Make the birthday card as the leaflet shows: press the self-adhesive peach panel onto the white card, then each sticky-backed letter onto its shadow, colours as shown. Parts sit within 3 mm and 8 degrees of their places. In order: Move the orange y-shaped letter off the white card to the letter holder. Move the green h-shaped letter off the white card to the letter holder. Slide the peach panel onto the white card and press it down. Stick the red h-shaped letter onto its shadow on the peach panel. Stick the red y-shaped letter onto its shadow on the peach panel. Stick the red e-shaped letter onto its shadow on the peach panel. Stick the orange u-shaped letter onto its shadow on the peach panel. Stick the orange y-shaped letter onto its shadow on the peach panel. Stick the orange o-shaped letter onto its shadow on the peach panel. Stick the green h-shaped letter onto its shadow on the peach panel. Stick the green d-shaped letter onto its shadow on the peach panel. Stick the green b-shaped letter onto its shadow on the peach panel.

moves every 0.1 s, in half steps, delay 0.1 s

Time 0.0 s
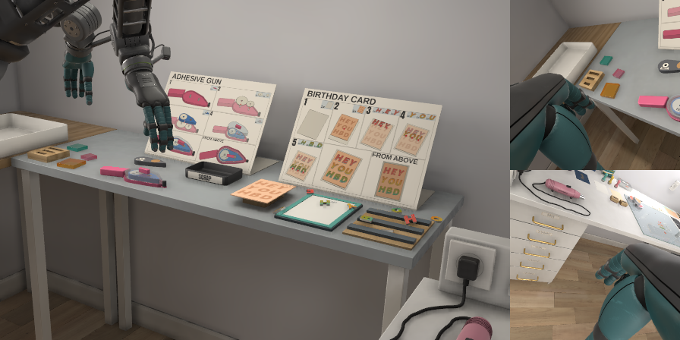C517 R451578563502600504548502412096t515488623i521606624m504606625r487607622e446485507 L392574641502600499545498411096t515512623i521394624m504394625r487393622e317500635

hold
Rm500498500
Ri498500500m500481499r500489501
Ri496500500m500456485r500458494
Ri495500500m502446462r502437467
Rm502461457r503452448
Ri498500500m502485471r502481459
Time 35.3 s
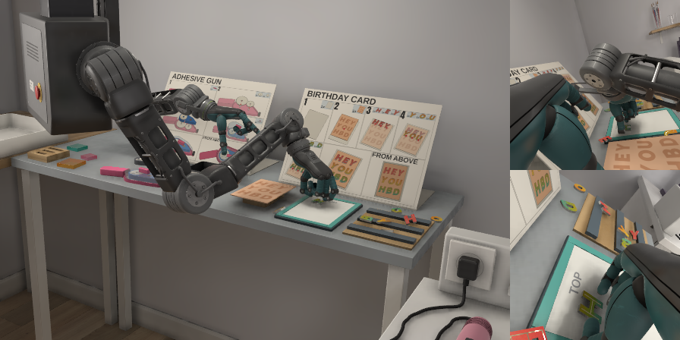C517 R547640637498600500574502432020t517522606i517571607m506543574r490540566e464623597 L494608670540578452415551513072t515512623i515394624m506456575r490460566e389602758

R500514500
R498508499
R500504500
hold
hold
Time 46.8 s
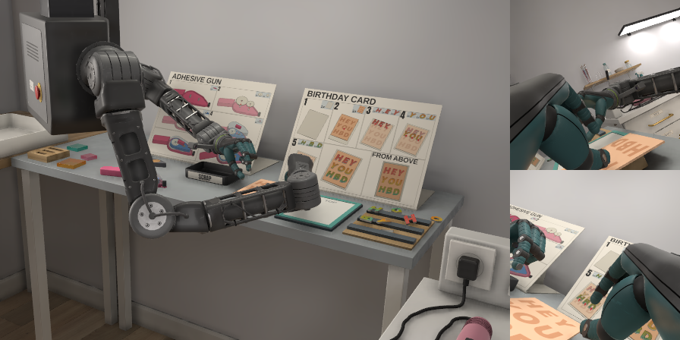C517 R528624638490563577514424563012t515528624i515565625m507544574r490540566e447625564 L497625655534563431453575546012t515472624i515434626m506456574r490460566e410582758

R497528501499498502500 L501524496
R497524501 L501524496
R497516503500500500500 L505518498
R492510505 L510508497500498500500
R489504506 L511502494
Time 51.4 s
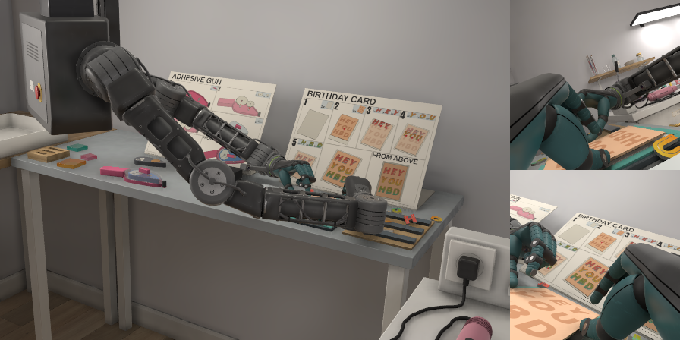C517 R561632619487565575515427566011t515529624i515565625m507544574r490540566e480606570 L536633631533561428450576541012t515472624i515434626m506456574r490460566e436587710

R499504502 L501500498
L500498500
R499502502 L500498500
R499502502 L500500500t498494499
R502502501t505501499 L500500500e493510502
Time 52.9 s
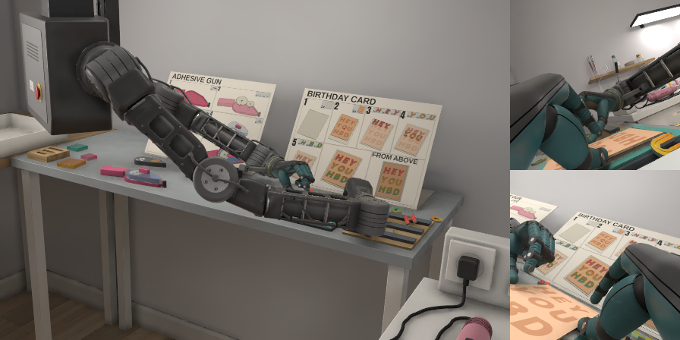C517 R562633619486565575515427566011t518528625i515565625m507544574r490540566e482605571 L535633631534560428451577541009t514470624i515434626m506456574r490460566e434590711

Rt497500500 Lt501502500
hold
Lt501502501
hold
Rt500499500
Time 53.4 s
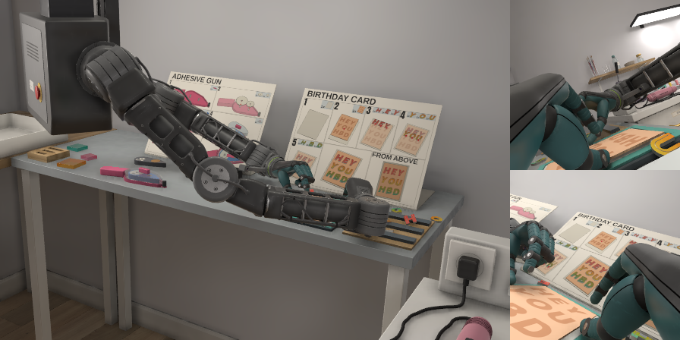C517 R562633619486565575515426566011t515529625i515565625m507544574r490540566e482605571 L535633631534560428451577541012t515473624i515434626m506456574r490460566e434590711

Lt501500500
hold
R503498499 L502500501
R503496499 L504500500
R503492499 Lt500499500
R497488501 L503500499
R483488511496502488500 L501500503500498500500
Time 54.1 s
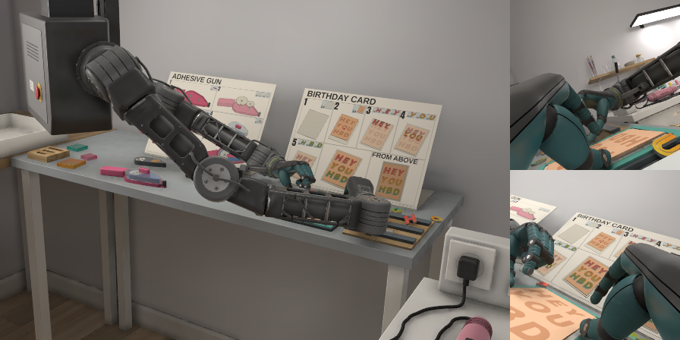C517 R562632618486565575515427566012t515528625i515565625m507544574r490540566e482605571 L536633631534560428451577541012t516473625i515434626m506456574r490460566e434590710

R467494519491502475500
R455500521489502468500 L497502501t499500500
R458500520489502468500
R476500512494500478500
R492500505
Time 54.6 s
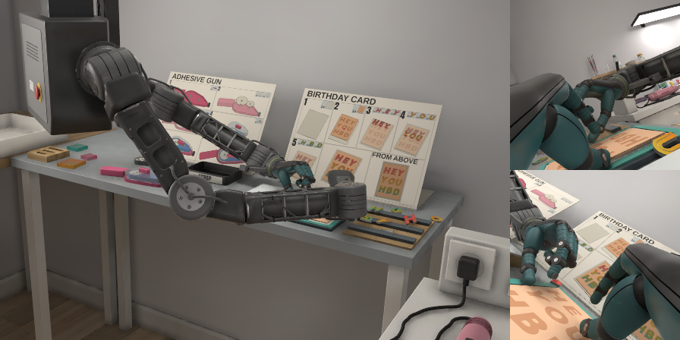C517 R554631623504573569499431573012t515528625i515565625m507544574r490540566e469614565 L536633631534560428450577541012t515472625i515434626m506456574r490460566e434590710

R501498503501500498500
R500498500
hold
hold
R502506501
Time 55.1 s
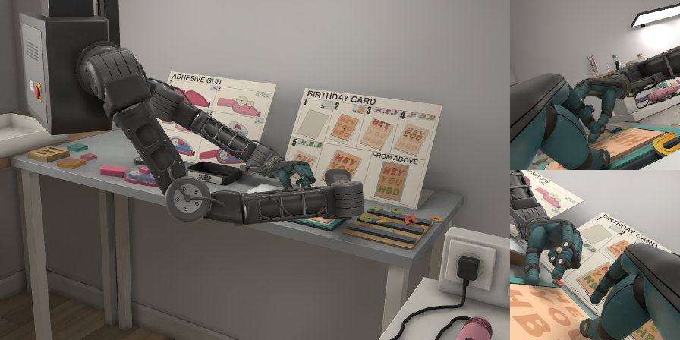C517 R554631623505573569498431573012t515528625i515565625m506544574r490540566e467615564 L536633631534560428450577541012t515472625i515434626m506456574r490460566e434590710

R502512501 Lt500500499
R500514500
R501512498
R500508500 L497500501
L495500502
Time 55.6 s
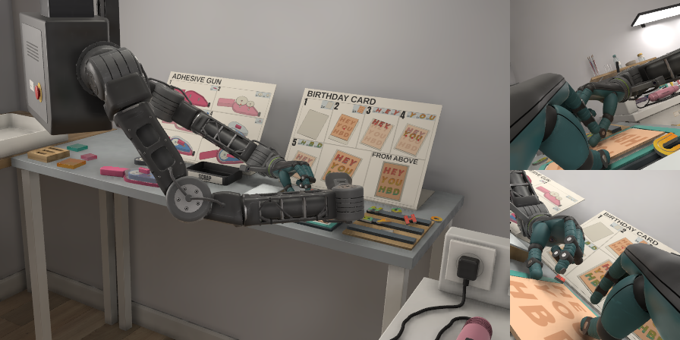C517 R554633622505572569498431573008t516531624i515565625m507544574r490540566e468615565 L536633631534560428450577541012t515472624i515434626m506456574r490460566e434590710

Rt499495500 L492498505
Rt499495501 L488498508t501500501
Rt499494501 L487498512
L488496508
Rt500493501 L492496505
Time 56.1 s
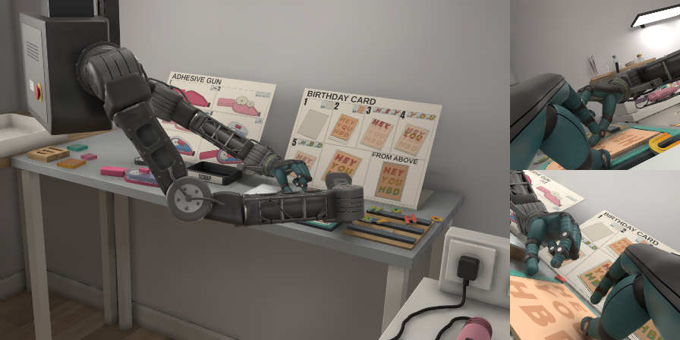C517 R554633623505572569498431573009t515531624i515565625m507544574r490540566e468615565 L533633633534560428450577541012t515472624i515434626m506456574r490460566e433591715

hold
Rt499492501
Rt499492502
Rt499492502 L500500500
R498500499t499491502 L500496500
R500494500 L499488502
R507480494500504496500e499494487 L488466508502500501500
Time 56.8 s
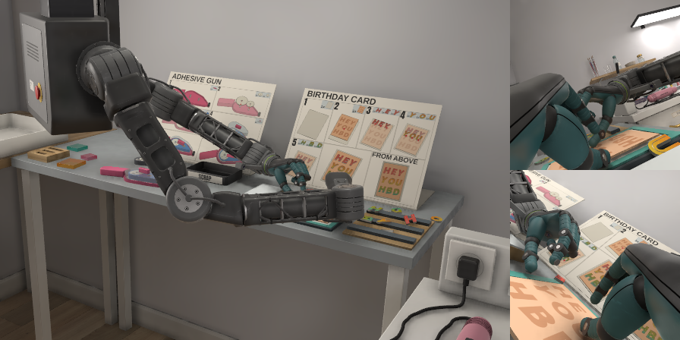C517 R554633623505572569498431573010t515529624i515565625m506544574r490540566e468615565 L533632633534560428450577541012t515472625i515434626m506456574r490460566e432591717

R518466488498508489500 L473444515503500503500
R531452480493514480500t500502500 L452434529505502504500
R542444476491520473500t501505499 L435434539506502507500
R537450478493518474500t501505499 L424440546506502507500
R526468482497514481500 L417446547506502507500
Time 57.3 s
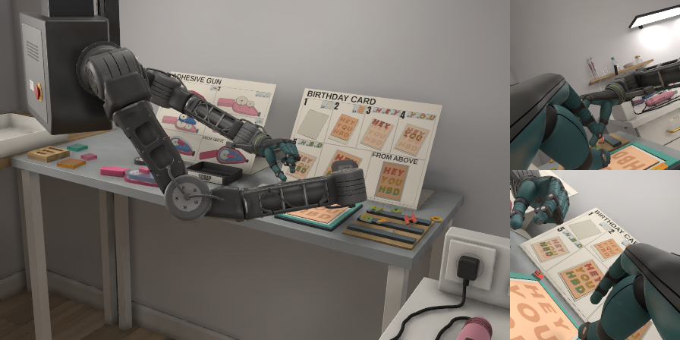C517 R561623619522573564496435576015t515524625i515565625m506544574r490540566e467613561 L523618639532564430448573544012t515472625i515434626m506456574r490460566e428583737

R514484491497508490500t500502500 L417454547508504507500
L419462548508504507500
L422470547506502507500
L423478543505502508500
L439494534506504507500
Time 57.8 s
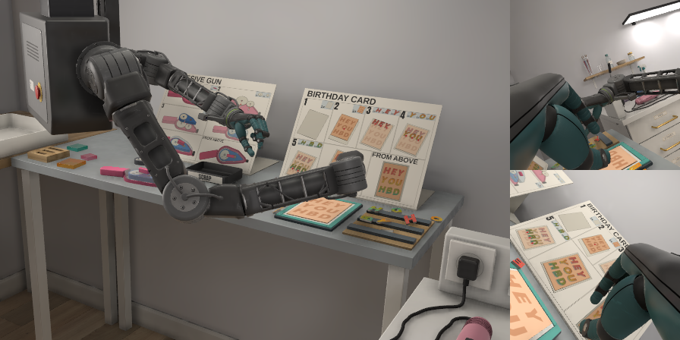C517 R565618616532573561496437577012t515528625i515565625m506544574r490540566e467613560 L501607652528570435444567549012t515472625i515434626m506456574r490460566e415570759

L461508523505502504500
L480510512
hold
hold
hold
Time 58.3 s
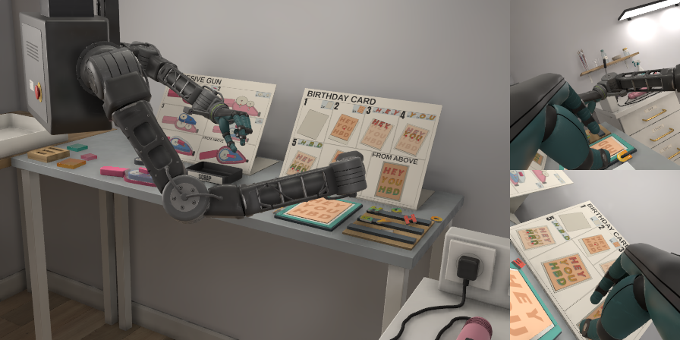C517 R565618616532573561496437577012t515528625i515565625m506544574r490540566e467613560 L491607658525573437443564551012t515472625i515434626m506456574r490460566e408565766

hold
Rt500496500i500505501
Rt500485502i499518503
Rt500472501i500527501
Rt500467498i500532497
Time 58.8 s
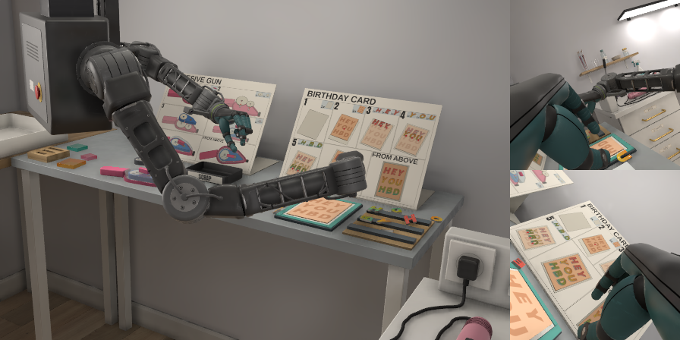C517 R565618616532573561496437577028t515518626i515579628m506544574r490540566e467613560 L491607658524573437443564552012t515472625i515434626m506456574r490460566e409565766

Rt500475497
hold
hold
hold
hold
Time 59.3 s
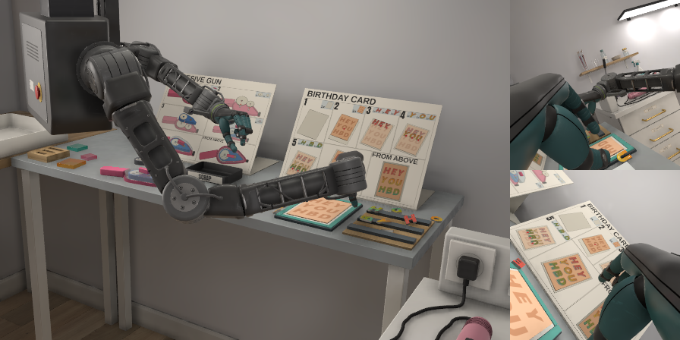C517 R565618616532573561496437577071t515488623i515604624m506544574r490540566e467613560 L491607658524573437443564552012t515472625i515434626m506456574r490460566e409565766

hold
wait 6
R505496498496506505500t500511502i500495501
R511494498490512513500t500516500i500488501
R519498495483520521500t500516497i500488501
R526502493481526527500t500512491i500492498
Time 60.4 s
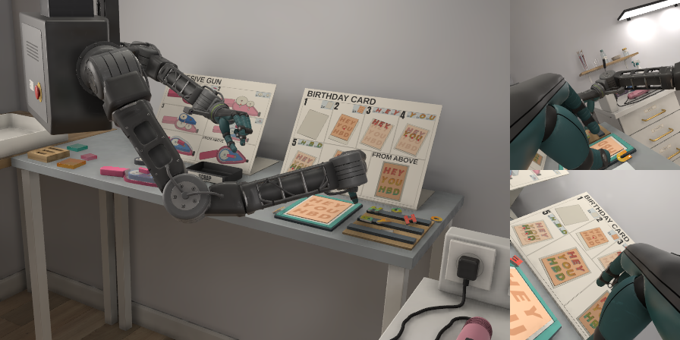C517 R566618616530578555505441580053t515501624i515594626m506544574r490540566e467612559 L491607658524573437443564552012t515472625i515434626m506456574r490460566e409565766

R529504492482530529500t501512484i500492489
R529506492484532530500t501510486i501489482
R529508492487534529500t501511492i501491485
R531508491489534528500t500503498i501491493
R531510491492534527500t500505499i500497498
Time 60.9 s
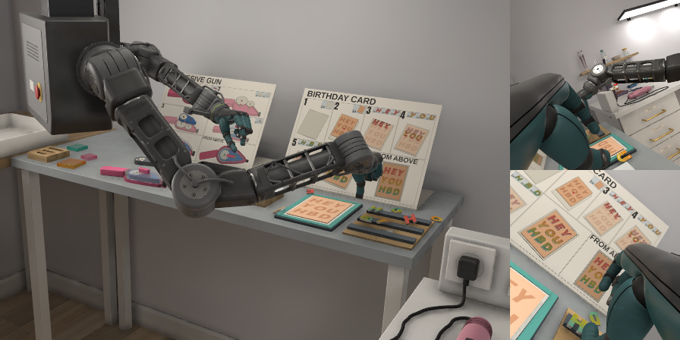C517 R574620613519592535543461581026t517519607i516577608m506544574r490540566e472606555 L491607658524573437443564552012t515472625i515434626m506456574r490460566e409565766

R531510491495534524500t500502500i500498500
R529512492496534520500t500504499i501496499m500500499r500500499
R529514492497536518500t500501500i500497500m500499500r500499500
R530514490500536517500t500503499i501494498m500500499r500500499
R530514490501536513500t500499500i500500501m499500500r500500501
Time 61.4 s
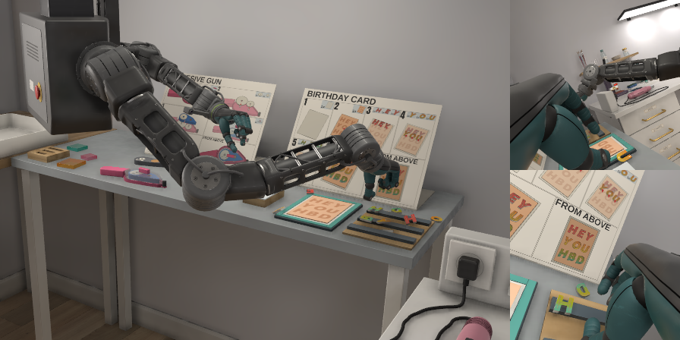C517 R582624610508596526574476564019t516523606i517571607m506543574r490540566e477602556 L491607658524573437443564552012t515472625i515434626m506456574r490460566e409565766

R530516490502536511500
R529518492503536510500m500500501
R529518492502536507500i500501500
R529520492502536505500
R529518492502538505500r500500499
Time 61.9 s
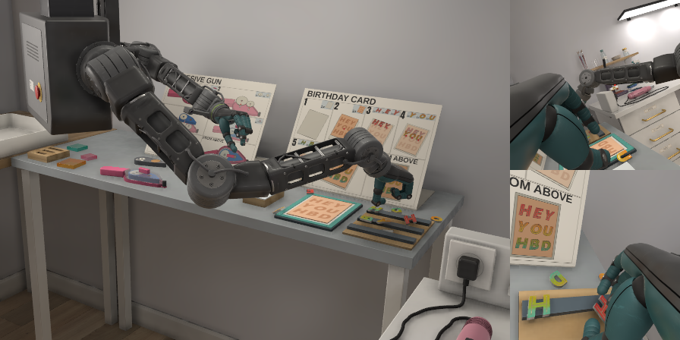C517 R590629608507596526592484535020t516522606i517571608m506544575r490540567e479602560 L491607658524573437443564552012t515472625i515434626m506456574r490460566e409565766

R529520492501538503500
R527522491500536500500
R526522493500534500500
R520520493500526500500
R514516497500518500500
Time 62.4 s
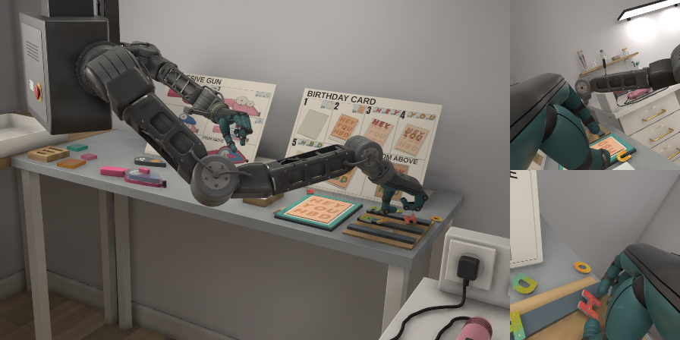C517 R597635605512596524599487502020t516522606i517571608m506544575r490540566e481604567 L491607658524573437443564552012t515472625i515434626m506456574r490460566e409565766

R507512498
hold
R500500500498500499500
hold
hold
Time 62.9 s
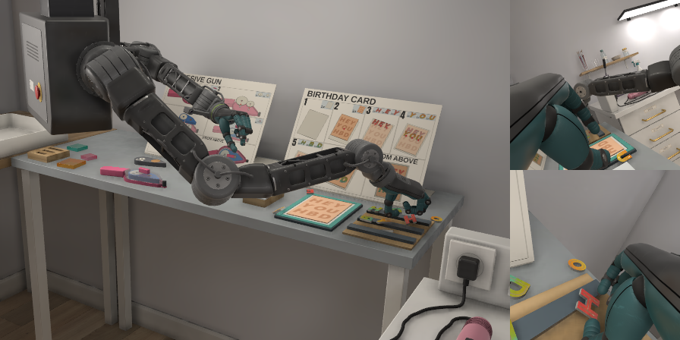C517 R599636605514597522599487497020t516522606i517571608m506544575r490540566e481605569 L491607658524573437443564552012t515472625i515434626m506456574r490460566e409565766

R509508504500502496500
R519514505501502492500
R514518508500502494500
R507516505
R504514501
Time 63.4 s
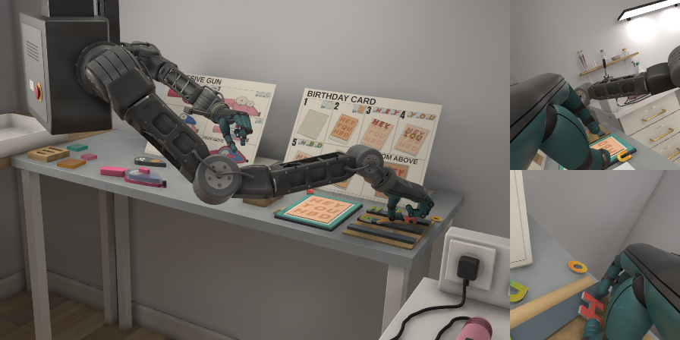C517 R602639606518596522598483495020t516522606i517571608m506544575r490540566e482605571 L492607658524573437443564552012t515472625i515434626m506456574r490460566e409565766

R502508501
R502504501
hold
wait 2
Rt501505500i501495500
hold
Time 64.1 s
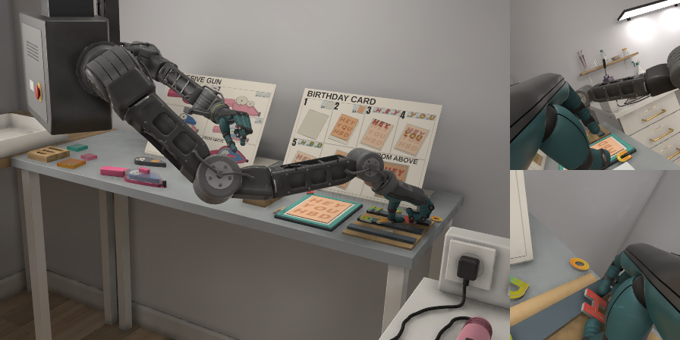C517 R602641606518596522598483495020t516522606i517571608m506544575r490540566e482605572 L491607658524573437443564552012t515472625i515434626m506456574r490460566e409565766

Ri500495500
Ri500495500
Rt500501500i500495500
Rt499498500i500499499
Rt500501499i501498498m500500498r500500499
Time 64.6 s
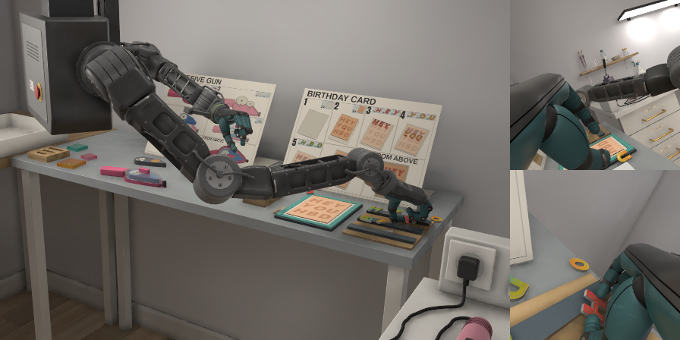C517 R602641606518596522598483495013t517526606i517564608m506544575r490540566e482605572 L492607658524573437443564552012t515472625i515434626m506456574r490460566e409565766

Rt500504498i501496497m500500497r500500497
Rt501505498m500500497
Rt501506498i501494498m500500497r500500497
Ri501493498m500500497r500500497
Rt500505498m500500497
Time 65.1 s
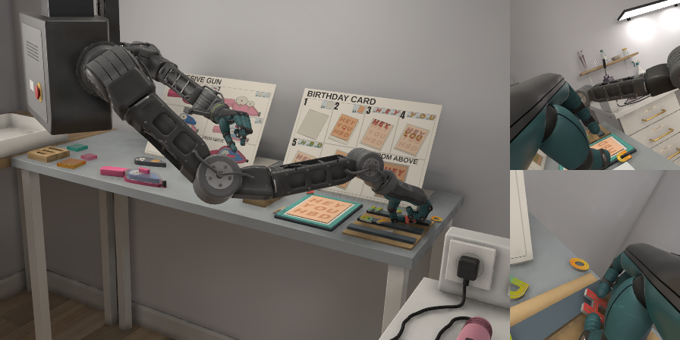C517 R602641606518596522598483495012t518528606i518565608m506544570r490540562e482605572 L491607658524573437443564552012t515472625i515434626m506456574r490460566e409565766

Rm500500497r500501497
hold
R498498499m500500497r500501497
R498494499
R490482503500502500500m500500497r500501498
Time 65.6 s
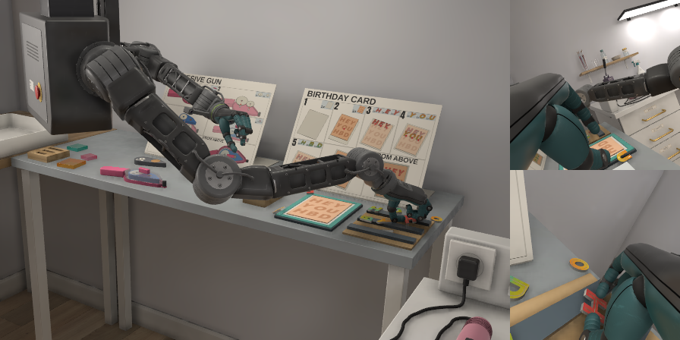C517 R602641606518596522598483495011t518528606i518565608m506544566r490541558e482605572 L491607658524573437443564552012t515472625i515434626m506456574r490460566e409565766

R475464509497508501500e489506483
R452460524496514505500
R431468540493522508500m500501499r500501499
R418480552492526510500
R411488558493528512500
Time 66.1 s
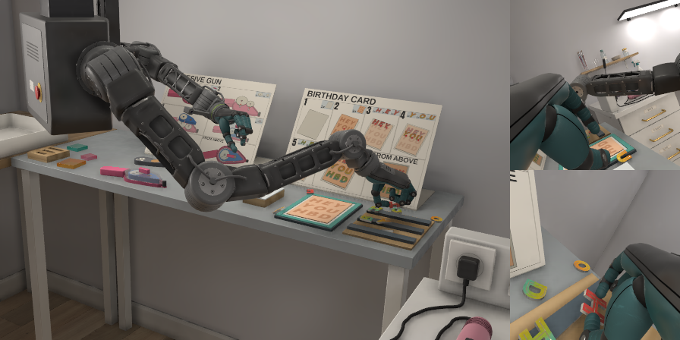C517 R590633612517597515598486483012t518528607i518565608m506544563r490543556e478609570 L492607658524573437443564552012t515472625i515434626m506456574r490460566e409565766

R409494557493530512500
R409500557493530512500
R408506559492530514500e488520542
R408510561494530515500e490516548
R412512560494530515500e488518553
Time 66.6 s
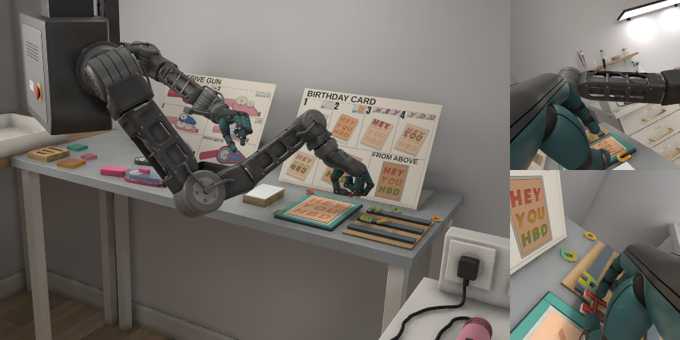C517 R565632626509599505590494458012t518528607i518565608m506545563r490543555e472616578 L491607658524573437443564552012t515472625i515434626m506456574r490460566e409565766

R414518556494528515500e485518554
R425524548495524513500e484516547
R445528536498518510500
R468524522500512506500
R488512508
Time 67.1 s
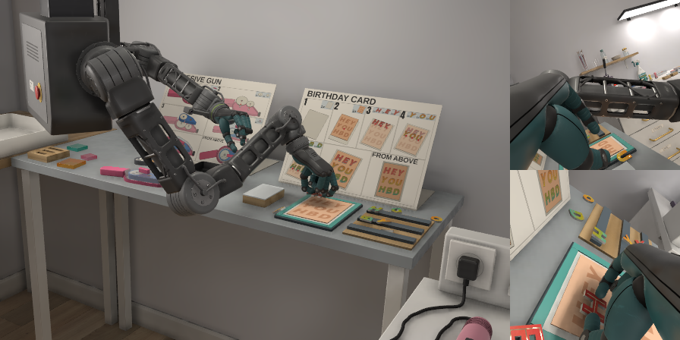C517 R546638638499600501579501439012t518528607i518565608m506545563r490543555e467621590 L491607658524573437443564552012t515472625i515434626m506456574r490460566e409565766

R497504501
hold
hold
R500504500499498502500
R501506498
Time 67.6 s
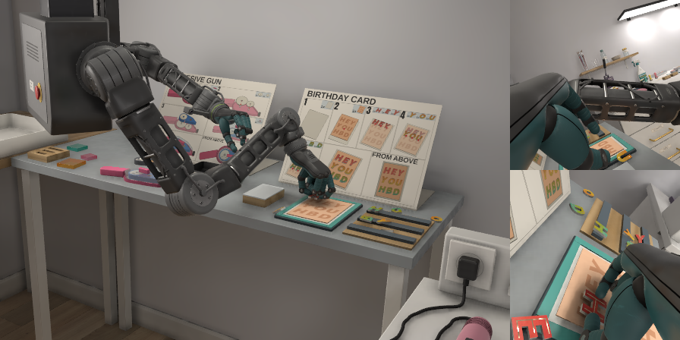C517 R545639638499600501579502438012t518528607i518565608m506545563r490543555e466621591 L491607658524573437443564552012t515472625i515434626m506456574r490460566e409565766

R501508498
R500510500
R500508500
R500504500
R500502500
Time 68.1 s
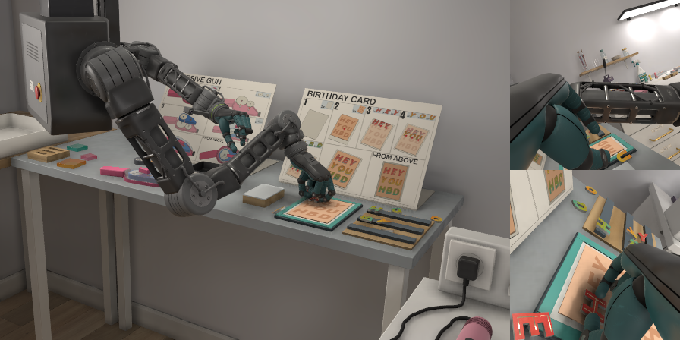C517 R545641638498600501579502439012t518528607i518565608m506545563r490543555e466621590 L491607658524573437443564552012t515472625i515434626m506456574r490460566e409565766

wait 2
Rt500504498i501494498
Rt500501499i500498499
R500500500t500499500i500501500
Rt500496501i500503500
Rt499494501i499505500
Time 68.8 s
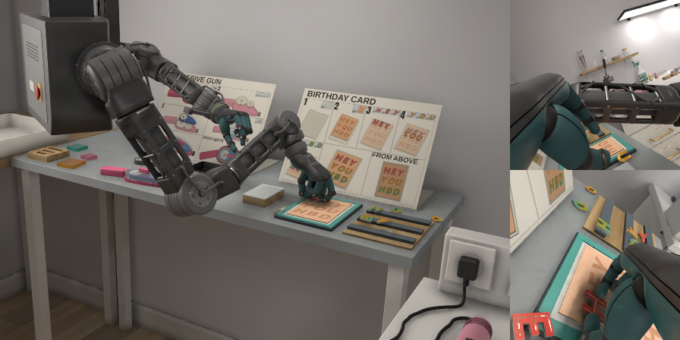C517 R545641638498600501579502439013t518527607i518566608m506545563r490543555e466622590 L491607658524573437443564552012t515472625i515434626m506456574r490460566e409565766

Rt499494500i499508500m500499505r500498504
Ri499505500m500498507r500497506
Rm500499507r500498508
Ri500501500m500500506
Rr500500504
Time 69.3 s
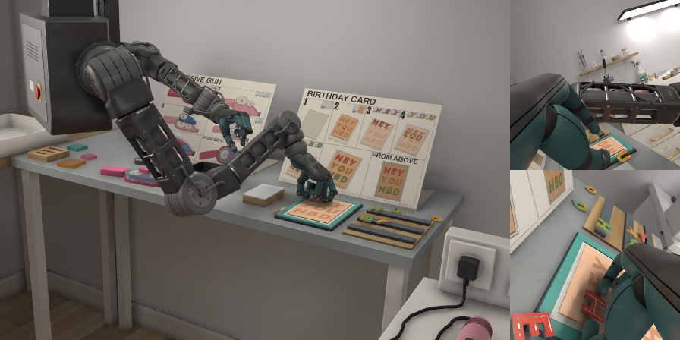C517 R545641638498600501579502439022t517520607i517573608m506543570r490540563e466622590 L491607658524573437443564552012t515472625i515434626m506456574r490460566e409565766

Rm500500503
hold
R500498500
R500490500
R503486499499500497500i500499500
R514488491495500492500
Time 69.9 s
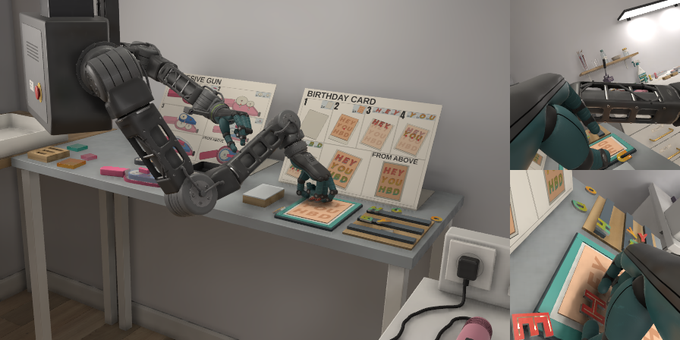C517 R545640638498600501579502439023t517520607i517573608m506543574r490540566e466621591 L491607658524573437443564552012t515472625i515434626m506456574r490460566e409565766

R525492484490500487500
R525500484490500487500
R518504488493500491500
R509510493496500494500
R503512497
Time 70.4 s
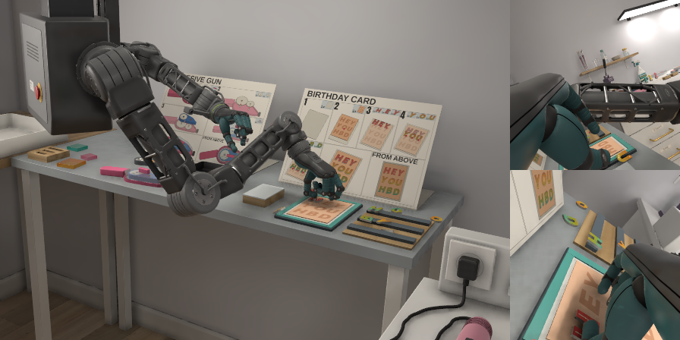C517 R550639635507600494579491439022t517520607i517572608m506543574r490540566e468620588 L492607658524573437443564552012t515472625i515434626m506456574r490460566e409565766

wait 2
Rt501500501
hold
Ri500499500
R499502497t500503500i500497499m500500499
R501496496t501505499i501494498m500500497r500500497
R510480485497498501500t500501500i500501500m500501500r500500501
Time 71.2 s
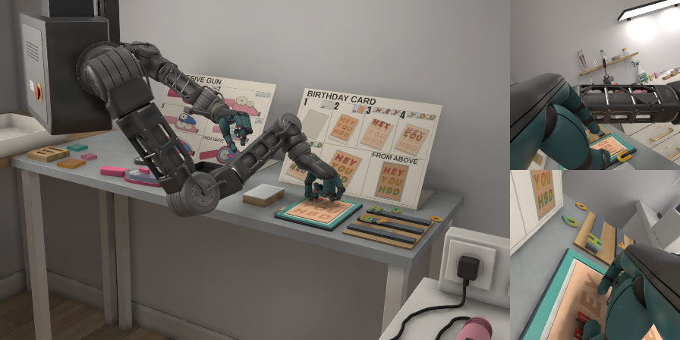C517 R551639635508599494579490439021t516521606i517571608m506543574r490540566e467620588 L492607658524573437443564552012t515472625i515434626m506456574r490460566e409565766

R523464468497494503500
R538464446495488507500t500498501i499503501m500500502r500500502
R550474427494484510500e526474454
R558486417492484510500e527470448
R561492414490482509500
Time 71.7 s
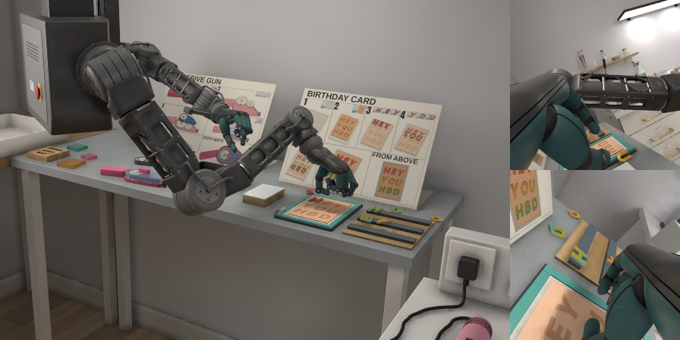C517 R558633624504599491584492446020t517522606i517572608m506543574r490540566e472616582 L491607658524573437443564552012t515472625i515434626m506456574r490460566e409565766

R561500414490482509500
R559506416490482509500
R558512417490484509500
R554514422491484507500
R543520439494488504500
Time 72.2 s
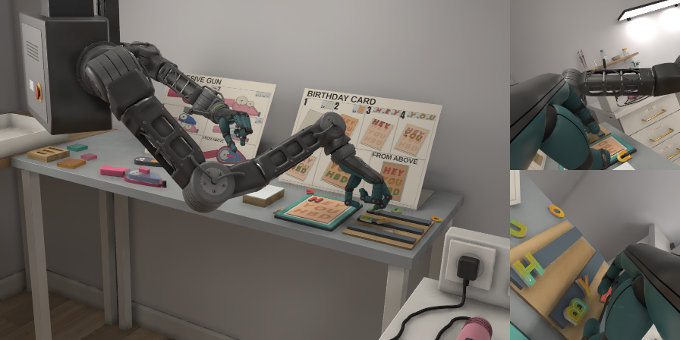C517 R574633601497598482592496461020t517522606i517572608m506543574r490540566e478609571 L491607658524573437443564552012t515472625i515434626m506456574r490460566e409565766

R529526460495492502500
R514518480497496501500
hold
R500500500
hold
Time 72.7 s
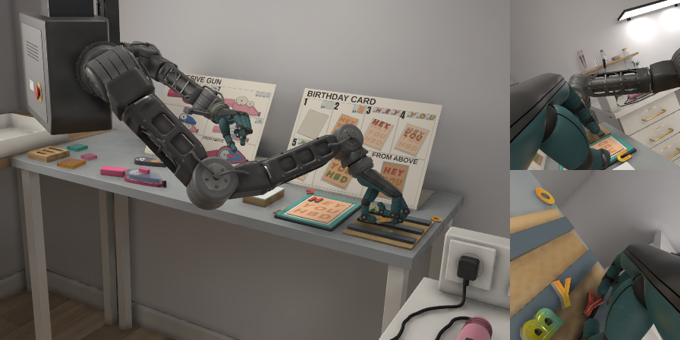C517 R581637591496598478594497467020t517522606i517572608m506543574r490540566e480606568 L491607658524573437443564552012t515472625i515434626m506456574r490460566e409565766

hold
R500500500
R507504498501498503500
R517512496502496505500
R517518496502496505500
